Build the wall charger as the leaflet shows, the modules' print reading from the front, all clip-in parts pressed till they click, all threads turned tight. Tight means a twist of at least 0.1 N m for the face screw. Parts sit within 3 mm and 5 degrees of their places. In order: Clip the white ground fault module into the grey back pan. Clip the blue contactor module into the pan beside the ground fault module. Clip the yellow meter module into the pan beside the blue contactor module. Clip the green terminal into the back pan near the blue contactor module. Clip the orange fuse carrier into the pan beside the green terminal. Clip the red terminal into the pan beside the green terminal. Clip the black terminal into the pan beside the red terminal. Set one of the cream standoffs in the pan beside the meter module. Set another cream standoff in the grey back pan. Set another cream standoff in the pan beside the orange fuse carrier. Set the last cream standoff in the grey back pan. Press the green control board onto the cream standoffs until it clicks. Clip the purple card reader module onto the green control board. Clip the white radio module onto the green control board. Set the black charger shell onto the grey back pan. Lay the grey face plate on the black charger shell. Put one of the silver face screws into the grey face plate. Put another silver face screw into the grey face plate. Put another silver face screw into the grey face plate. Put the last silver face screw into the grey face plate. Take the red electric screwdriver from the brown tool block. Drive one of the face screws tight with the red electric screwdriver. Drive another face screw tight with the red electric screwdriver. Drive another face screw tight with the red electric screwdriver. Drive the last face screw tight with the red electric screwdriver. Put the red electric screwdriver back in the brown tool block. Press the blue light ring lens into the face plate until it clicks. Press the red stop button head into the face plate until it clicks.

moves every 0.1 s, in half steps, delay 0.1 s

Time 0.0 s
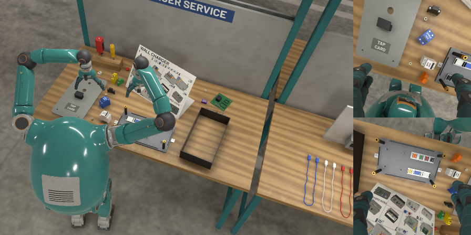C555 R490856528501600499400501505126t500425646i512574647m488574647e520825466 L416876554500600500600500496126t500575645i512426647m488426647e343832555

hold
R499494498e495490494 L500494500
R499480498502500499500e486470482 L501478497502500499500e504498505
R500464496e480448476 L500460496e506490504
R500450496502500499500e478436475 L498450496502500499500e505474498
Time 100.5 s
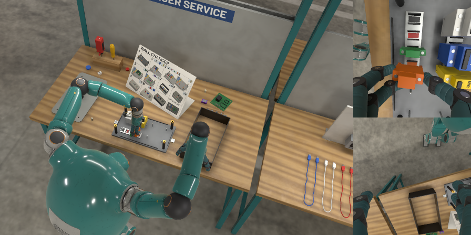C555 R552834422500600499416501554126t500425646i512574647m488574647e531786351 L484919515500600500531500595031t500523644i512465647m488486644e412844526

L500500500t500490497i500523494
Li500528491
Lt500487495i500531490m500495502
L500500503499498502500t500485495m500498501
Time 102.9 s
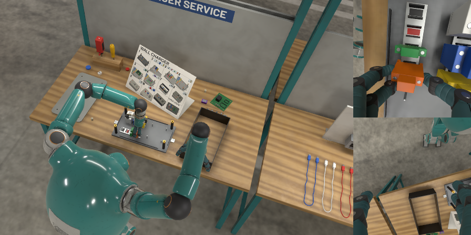C555 R552834421500600499416501554126t500425646i512574647m488574647e531786351 L486925517496600497523504597030t500522643i512465646m488486644e417848525

Lt500475489i500535491
hold
Lt500477491i500534492m500504499
Lt500482494i500526495m500503499
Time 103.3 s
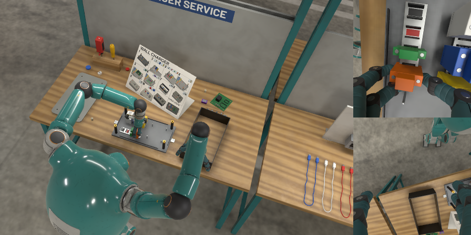C555 R552834422500600499416501554126t500425646i512574647m488574647e531786351 L486926517496600496523504597026t500521642i512463646m488492641e416849526

L492510494t500494498i500509499m500501499
L491502491t500501500i500499500m500499500
L491500489t500502500i500498500m500498500
L492500487t500502500i500496500m500496501
L492502487t500501500i500495500m500494501
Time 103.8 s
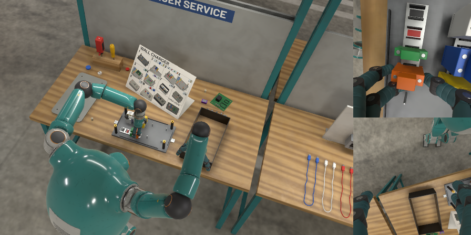C555 R553834422500600499416501554126t500425646i512574647m488574647e531786351 L485926516496600497523504597030t500525643i512463647m488493641e416848526

L492500487t500511501i500490500m500472504
L494484491t500512501i500494500m500465504
L493462495t500512501i500498500m500463503
L488432503499496502500t500507501i500503500m500478501e484454501
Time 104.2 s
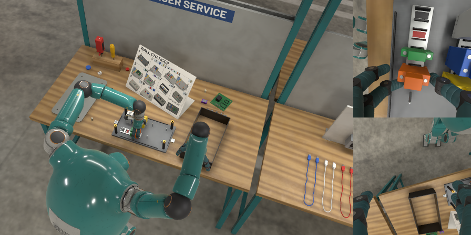C555 R552834422500600499416501554126t500425646i512574647m488574647e531786351 L484924514496600497524504597056t500536644i512455647m488473645e415847526

L475416507499488502500t500501501i500506500m500497501
L447424516500478500500m500507501
L420444526500470500500i500504500
L403458532499464502500
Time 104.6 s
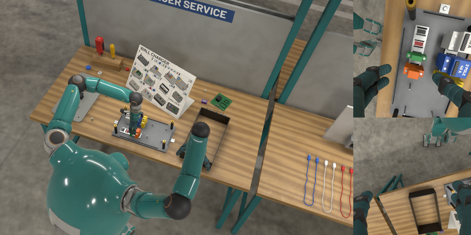C555 R552834422500600499416501554126t500425646i512574647m488574647e531786351 L478908516496600496515504599067t500541645i512459647m488456646e407837526

L401464532499460502500t500499500
L401468532499456502500
L401468532499454502500
L401468535500454500500
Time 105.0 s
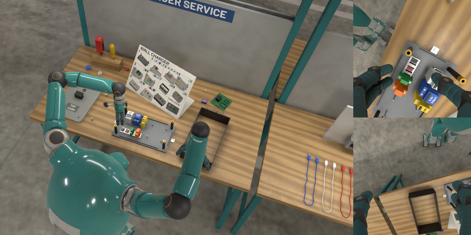C555 R552834422500600499416501554126t500425646i512574647m488574647e531786351 L456899523497600495484505599063t500540645i512461647m488460647e384831525

L404466537500456500500
L403466539500458503500
L404468537500462503500e424478455
L414472534499468502500
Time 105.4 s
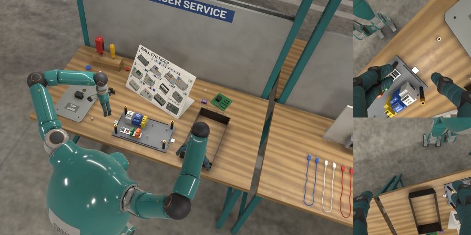C555 R552834422500600499416501554126t500425646i512574647m488574647e531786351 L434891531499600495452504588063t500540645i512461647m488460647e363828517

L426474531500476500500
L447482526500486500500
L467488518500492500500
L486496510
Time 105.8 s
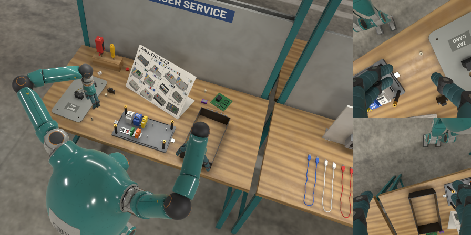C555 R552834422500600499416501554126t500425646i512574647m488574647e531786351 L418886537501600494436505577063t500540645i512461647m488460647e351825508

hold
L500500500500500503500
hold
hold
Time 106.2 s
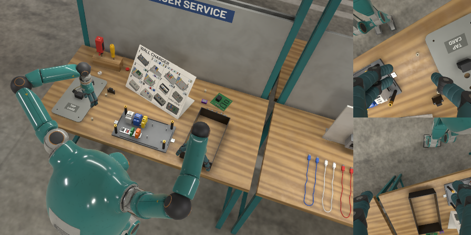C555 R552834422500600499416501554126t500425646i512574647m488574647e531786351 L416885538500600495435504576063t500540645i512461647m488460647e350825508

hold
B506501496
B518504490
B531506483
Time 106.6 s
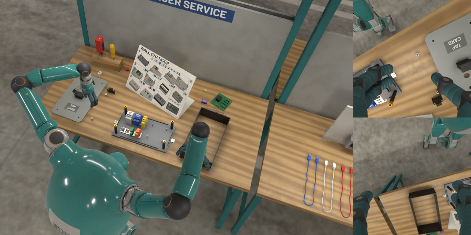C555 R552834421500600499416501555126t500425646i512574647m488574647e531786352 L417885538500600495436504576063t500540645i512461647m488460647e351825509

B542508476
L504506508 B551510471
B557511467
B561511465
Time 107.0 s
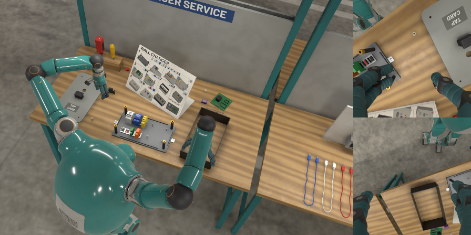C555 R560834431500600499420501560126t500425646i512574647m488574647e534786362 L433885557499600495441504581063t500540645i512461647m488460647e364825531

B562511464
B560510465
B555510468
B548509472
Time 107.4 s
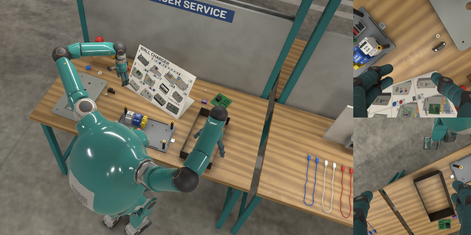C555 R573834444500600499427501568126t500425646i512574647m488574647e540786377 L460886582498600495450504587063t500540645i512461647m488460647e389825564

B539507477
B528505483
B516503490
hold
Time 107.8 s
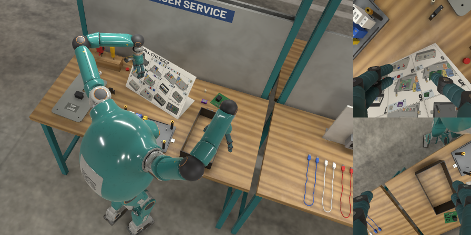C555 R583834451500600499432501574126t500425646i512574647m488574647e544786387 L480885598498600495456504590063t500540645i512461647m488460647e408825585

hold
hold
hold
hold
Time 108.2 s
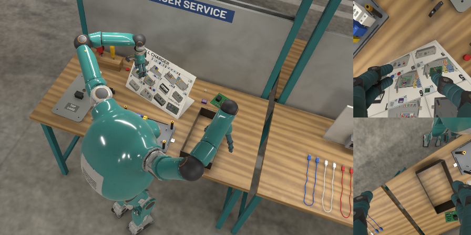C555 R582834450500600499433501574126t500425646i512574647m488574647e544786388 L481885597498600495457504590063t500540645i512461647m488460647e409825586

hold
hold
hold
hold
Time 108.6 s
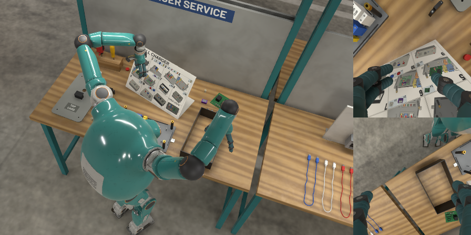C555 R583834451500600499433501574126t500425646i512574647m488574647e544786388 L481885598498600495457504590063t500540645i512461647m488460647e409825586

hold
L495484509501498498500
L487470523499494497500
L471472549498488493500
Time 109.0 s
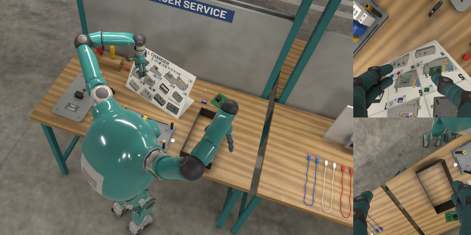C555 R583834451500600499433501574126t500425646i512574647m488574647e544786388 L481884599499600495456504590063t500540645i512461647m488460647e409825585

L456482575499484491500
L446492591500478489500
L445502595501474487500
L446504593501472485500
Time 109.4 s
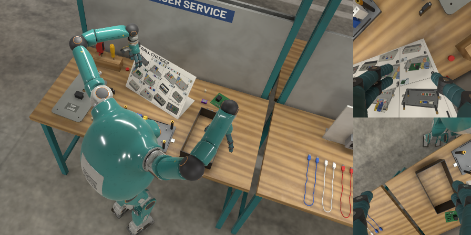C555 R583834451500600499433501574126t500425646i512574647m488574647e544786388 L472880613506600494446508584063t500540645i512461647m488460647e403825583

L446504593503472486500
L451504597503470486500
L463506597504470484500
L491506597506472485500
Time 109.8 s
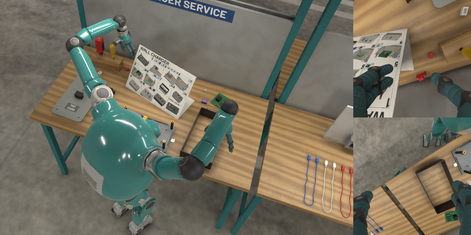C555 R583834451500600499433501574126t500425646i512574647m488574647e544786388 L460880634518598498430514570063t500540645i512461647m488460647e399826581

L520512593507472488500
L537542572507472488500e543514527
L538572546507474488500
L526582523506480489500
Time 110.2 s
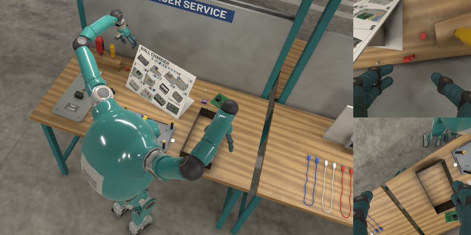C555 R583834451500600499433501574126t500425646i512574647m488574647e544786388 L462885654528596506418520554063t500540645i512461647m488460647e408829586

L511578506505486493500
L502560501504490495500
L501538498501494496500
L501518498
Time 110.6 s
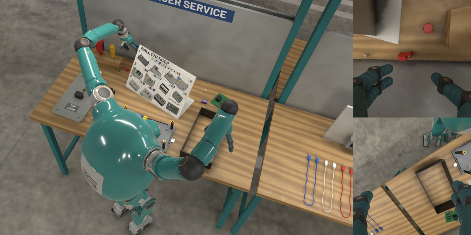C555 R583834451500600499433501574126t500425646i512574647m488574647e544786388 L465901657532594513414523545063t500540645i512461647m488460647e408833587

hold
hold
hold
L513508500
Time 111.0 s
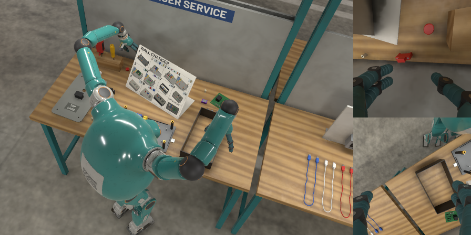C555 R583834451500600499433501574126t500425646i512574647m488574647e545786388 L465903657532594513413523544063t500540645i512461647m488460647e408834587

L526520499
L539530498
L546534498
L546536498
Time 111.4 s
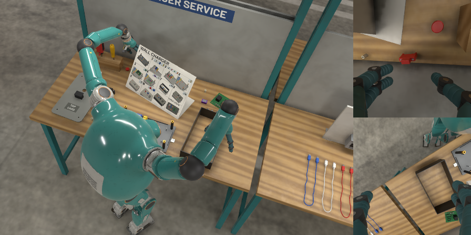C555 R583834451500600499433501574126t500425646i512574647m488574647e545786388 L472908657532594513414524544063t500540645i512461647m488460647e411836589

L541534498
L532526499
L522516500
L509508499
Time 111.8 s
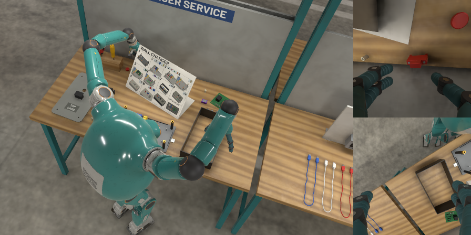C555 R583834451500600499433501574126t500425646i512574647m488574647e544786388 L480915657532594513413523544063t500540645i512461647m488460647e417839592

hold
hold
hold
L500518500
L500538500
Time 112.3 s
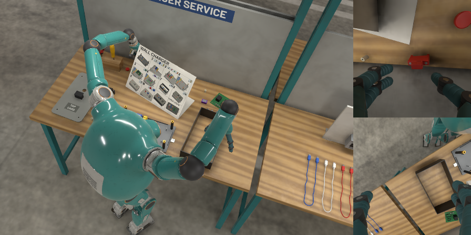C555 R583834451500600499433501574126t500425646i512574647m488574647e544786388 L481915657532594513413523544063t500540645i512461647m488460647e418840592

L502554501
L502558501
L499550502
L500534500
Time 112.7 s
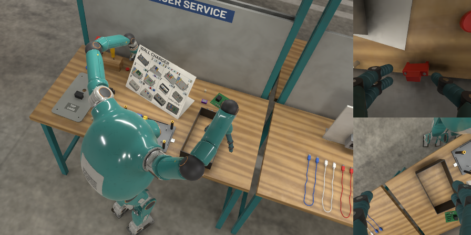C555 R583834451500600499433501574126t500425646i512574647m488574647e545786388 L481926657532594513414523544063t500540645i512461647m488460647e420845593

L498516499
hold
L500500500
R500500500
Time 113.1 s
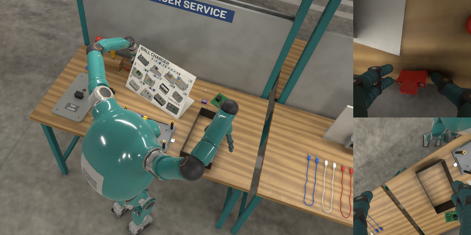C555 R583834451500600499433501574126t500425646i512574647m488574647e544786388 L481930657532594514414523544062t500540645i512461647m488460647e421847594

Lt500496500i500504500m500504500
Lt500488500i500512500m500512500
Lt500488500i500512500m500512500
Lt500488500i500512500m500512500
Lt500499500i500509500m500501500
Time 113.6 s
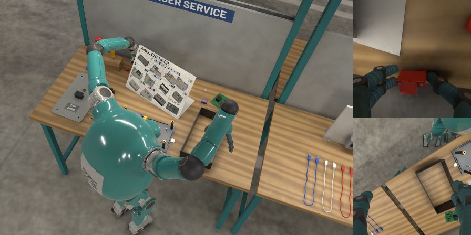C555 R583834451500600499433501574126t500425646i512574647m488574647e545786388 L481930657532594514414523544045t500531646i512471647m488468647e421847594

Lt500494498i500503499m500506499
Lt500487496i500505498m500512497
Lt500482495i500507497m500516496
hold
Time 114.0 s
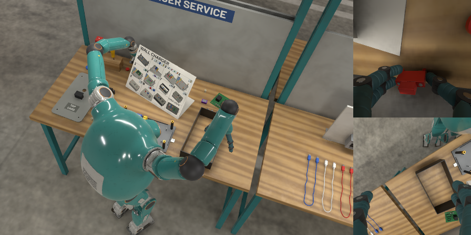C555 R583834451500600499433501574126t500425646i512574647m488574647e544786388 L481930657532594514414523544039t500529645i512478646m488468647e421847594

Lt500483495i500507498m500520495
L500498500i500505499m500521495
L500480500m500522495
L500458500
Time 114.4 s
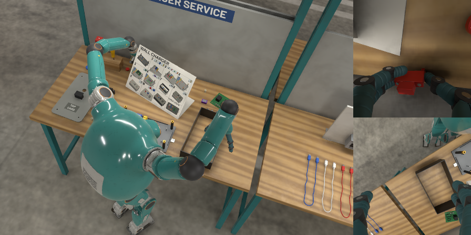C555 R583834451500600499433501574126t500425646i512574647m488574647e544786388 L481930657532594513413523544034t500527645i512485643m488467647e421847594

L496440500
L489430500
L473430498e473460488
L456440496
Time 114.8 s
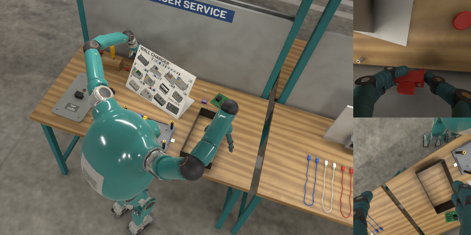C555 R583834451500600499433501574126t500425646i512574647m488574647e544786388 L479916657532594514413523544034t500527645i512486643m488467647e418841592

L446448497
L443456498
L456468498
L470478499
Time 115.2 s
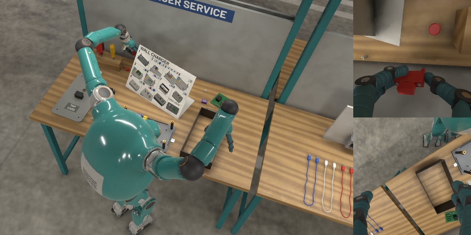C555 R583834451500600499433501574126t500425646i512574647m488574647e545786388 L467905656532594514413523544034t500527645i512486643m488467647e409834588

L487490499
hold
L500500500
hold
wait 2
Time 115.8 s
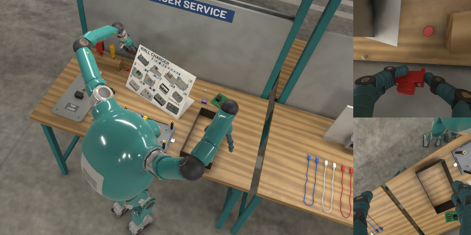C555 R583834451500600499433501574126t500425646i512574647m488574647e545786388 L465903656532594513414523544034t500527645i512486643m488467647e406833587

Le496508499
Le492518499
hold
Le494518500
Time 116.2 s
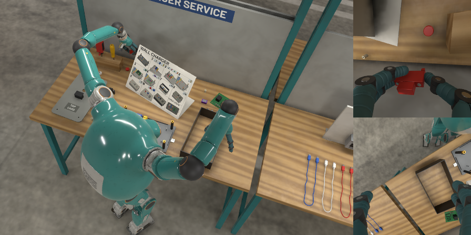C555 R583834451500600499433501574126t500425646i512574647m488574647e544786388 L465903656532594513413523544034t500527645i512486643m488467647e405835587

hold
Le496516500
Le494520500
hold
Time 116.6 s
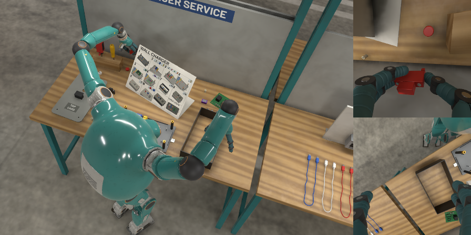C555 R583834451500600499433501574126t500425646i512574647m488574647e544786388 L465903656532594513414523544034t500527645i512486643m488467647e405838587

hold
hold
hold
hold
L494500483
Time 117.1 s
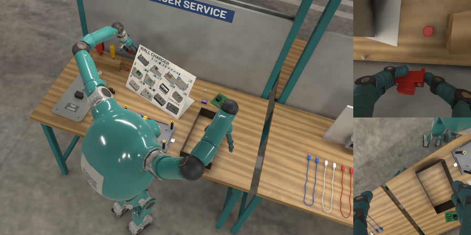C555 R583834451500600499433501574126t500425646i512574647m488574647e544786388 L465903656532594513413523544034t500527645i512486643m488467647e404840587

L485498460
L468490437
L458484420
L450480411
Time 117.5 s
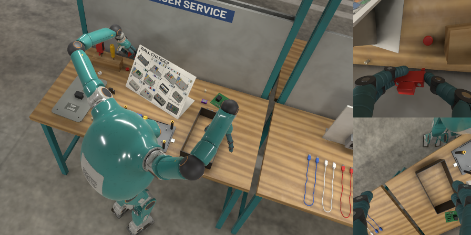C555 R583834451500600499433501574126t500425646i512574647m488574647e544786388 L461902648532594514413523544034t500527645i512486643m488467647e397834582

L449476408
L454474408
L461474406
L486470407
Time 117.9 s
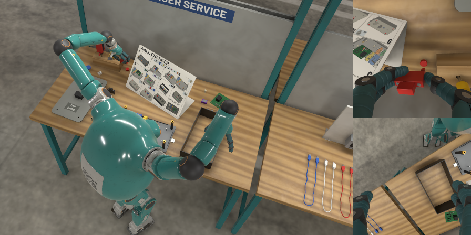C555 R583834451500600499433501574126t500425646i512574647m488574647e544786388 L451897628532594514413523544034t500527645i512486643m488467647e386817566

L517468410
L552470425
L578472442
L592474456
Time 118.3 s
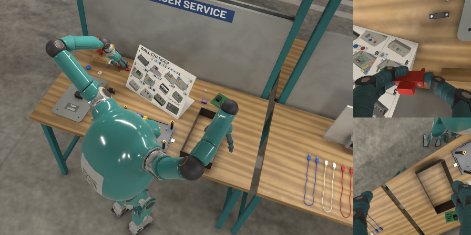C555 R583834450500600499433501574126t500425646i512574647m488574647e544786388 L454891609532594514413523544034t500527645i512486643m488467647e384807555

L594476461e518536554
L586478466
L573480472
L552486481498500499500
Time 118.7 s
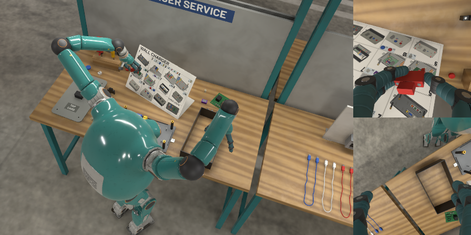C555 R583834451500600499433501574126t500425646i512574647m488574647e544786388 L474885600532594514413523545034t500527645i512486643m488467647e388814565

L532492489
L515496495
L505498498
hold
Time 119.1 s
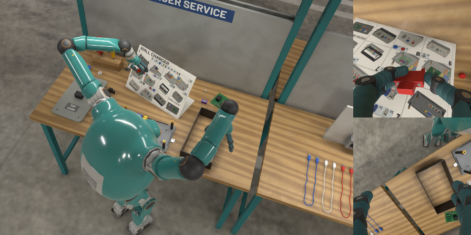C555 R583834451500600499433501574126t500425646i512574647m488574647e544786388 L482883597532594513413523544034t500527645i512486643m488467647e391821573

hold
B499500501
B491500509
B477499524
